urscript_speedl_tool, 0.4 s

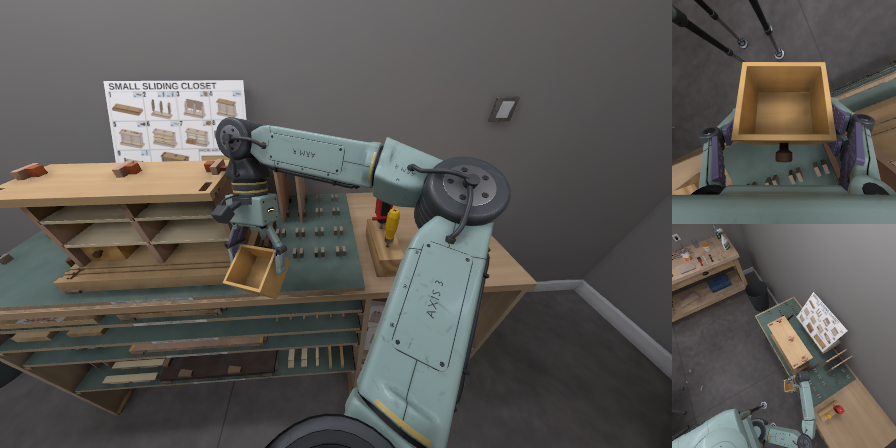R -162 353 327, 1 94 -34, -93 13 35, 92. Base. Camera 511, 0 60 80, 100 0 0

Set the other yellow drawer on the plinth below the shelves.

speedl(in_tool([0.130, 0.043, -0.008, -0.13, -0.42, 0.24]), a=5)
rq_move(79)
set_base([0.000, 0.000, 0.000])
